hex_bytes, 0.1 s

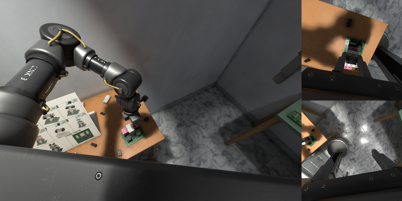R 381 215 213, 0 100 0, 100 0 8, 110. L -88 595 260, -1 100 0, 51 0 -86, 30. Camera 736, 0 83 55, 100 0 0

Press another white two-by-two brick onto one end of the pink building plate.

800800800800800800000801801804800800800FEE
